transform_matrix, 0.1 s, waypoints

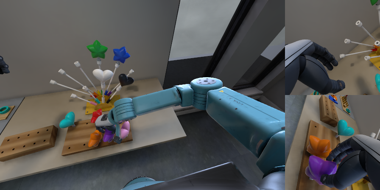R 377 92 124, 0 0 -100, 48 88 0, 30, tips 15 24 124, 24 69 125, 7 69 125. L 488 360 421, 0 -1 -100, -100 0 0, 36, tips 15 -22 125, 24 -72 125, 6 -73 125. Base. Head -13 48. Camera 124 -18 626, 65 -15 -74, -23 -97 0
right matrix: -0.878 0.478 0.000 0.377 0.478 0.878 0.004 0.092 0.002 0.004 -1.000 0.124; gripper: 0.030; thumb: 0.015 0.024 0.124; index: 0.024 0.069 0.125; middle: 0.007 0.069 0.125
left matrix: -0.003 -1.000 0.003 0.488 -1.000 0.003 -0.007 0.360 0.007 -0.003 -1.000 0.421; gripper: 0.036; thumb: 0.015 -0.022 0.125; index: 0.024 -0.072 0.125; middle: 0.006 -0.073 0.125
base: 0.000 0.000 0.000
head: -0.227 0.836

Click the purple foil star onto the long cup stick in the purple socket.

right matrix: -0.874 0.486 -0.001 0.385 0.486 0.874 0.003 0.087 0.002 0.002 -1.000 0.157; gripper: 0.016; thumb: 0.016 0.035 0.122; index: 0.023 0.064 0.125; middle: 0.006 0.063 0.123
left matrix: -0.008 -1.000 0.002 0.488 -1.000 0.008 -0.007 0.360 0.007 -0.002 -1.000 0.421; gripper: 0.035; thumb: 0.015 -0.023 0.124; middle: 0.006 -0.072 0.125
base: 0.000 0.001 0.000
head: -0.216 0.834
